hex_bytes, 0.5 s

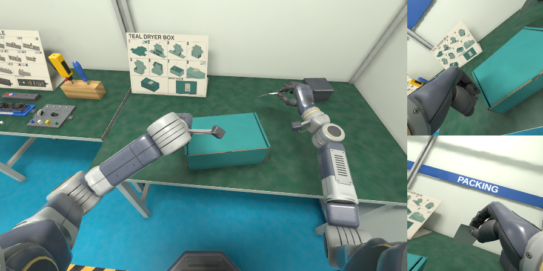R 301 434 573, -39 47 80, 7 -84 53, 0, tips 15 40 123, 21 51 125, 5 54 125, -13 56 121, -28 51 110. L -54 464 372, 0 99 14, 1 14 -99, 0, tips 21 -45 80, 18 -48 124, 6 -43 75, -10 -40 66, -22 -39 60. Base. Head 0 50. Camera 634, 0 77 64, 100 0 0

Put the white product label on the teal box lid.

BE96577557F47CB820FFF7FC80C8008008008007FF7F27FA80D7F17FF8008008007BC6C77F194092DBA1FFF800800800800800800800800800800800800800800800800800800800800
